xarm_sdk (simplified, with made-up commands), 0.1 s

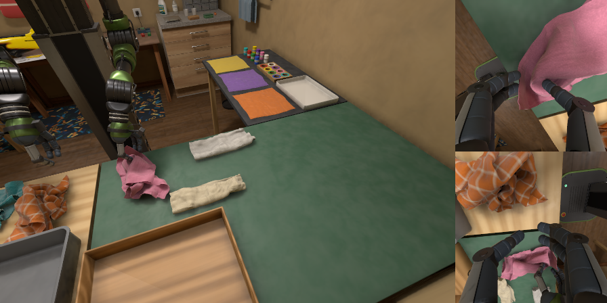R 475 -55 152, 0 0 -100, -100 1 0, 21, tips 0 -20 145, 12 19 147, -12 19 147. L 425 161 51, -3 0 -100, 86 -51 -3, 35, tips 0 27 145, 12 -25 146, -12 -25 146. Base. Camera 1090 342 600, -68 21 -70, 33 94 -4
right.set_servo_cartesian([474.6, -54.7, 151.9, 179.8, 0.2, -90.5])
right.set_gripper_position(143)
right.move_thumb(0.0, -19.5, 145.2)
right.move_index(11.5, 18.7, 146.8)
right.move_middle(-11.5, 18.9, 146.7)
left.set_servo_cartesian([425.4, 161.3, 51.4, -178.3, 0.7, 59.5])
left.set_gripper_position(233)
left.move_thumb(0.0, 26.7, 145.4)
left.move_index(11.5, -24.8, 146.3)
left.move_middle(-11.5, -25.1, 146.4)
base.move(0.0, 0.0, 0.0)

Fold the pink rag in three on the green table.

right.set_gripper_position(142)
right.move_thumb(0.0, -19.4, 145.2)
right.move_index(11.5, 19.1, 146.6)
right.move_middle(-11.5, 18.8, 146.8)
left.set_servo_cartesian([425.2, 161.6, 72.5, -178.3, 0.7, 59.5])
left.set_gripper_position(238)
left.move_thumb(0.0, 27.0, 145.2)
left.move_index(11.5, -25.3, 146.3)
left.move_middle(-11.5, -25.6, 146.5)
base.move(0.0, -0.1, 0.0)
